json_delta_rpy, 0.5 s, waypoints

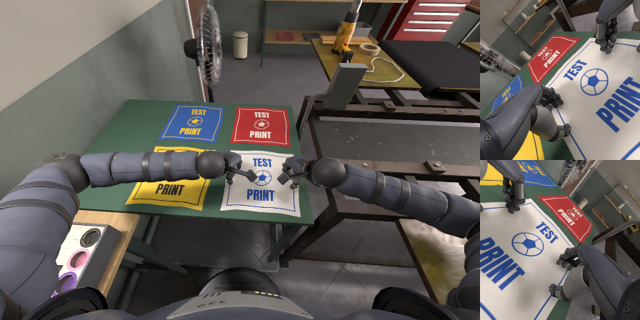R 463 -177 15, 2 0 -100, 98 17 2, 44, tips 14 18 124, 21 76 126, 4 77 125, -12 77 122, -27 80 109. L 479 22 15, 1 -1 -100, -94 33 -1, 43, tips 14 -18 124, 21 -76 125, 4 -77 126, -12 -78 122, -28 -80 109. Base. Head 0 52. Camera 123 0 560, 62 0 -79, 0 -100 0

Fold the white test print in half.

{"right": {"position": {"x": 0.3, "y": -0.7, "z": -1.7}, "rotation": {"roll": 0.0, "pitch": -0.1, "yaw": -0.1}, "grip": 0.19, "thumb": {"thumb_x": 0.3, "thumb_y": 6.3, "thumb_z": 0.5}, "index": {"index_x": 0.0, "index_y": -11.3, "index_z": 0.0}, "middle": {"middle_x": 0.0, "middle_y": -9.5, "middle_z": 0.0}, "ring": {"ring_x": 0.0, "ring_y": -9.5, "ring_z": 0.0}, "little": {"little_x": -0.1, "little_y": -7.6, "little_z": 0.0}}, "left": {"position": {"x": 0.3, "y": 0.8, "z": -3.3}, "rotation": {"roll": 0.0, "pitch": -0.1, "yaw": 0.0}, "grip": 0.20, "thumb": {"thumb_x": 1.1, "thumb_y": -6.1, "thumb_z": 0.0}, "index": {"index_x": 0.0, "index_y": 10.2, "index_z": 0.8}, "middle": {"middle_x": 0.0, "middle_y": 10.0, "middle_z": -0.1}, "ring": {"ring_x": 0.0, "ring_y": 9.5, "ring_z": 0.0}, "little": {"little_x": -0.1, "little_y": 7.6, "little_z": 0.0}}, "base": {"forward": 0.1, "left": 0.0, "turn_left": 0.0}, "head": {"pan": -0.2, "tilt": 0.0}}
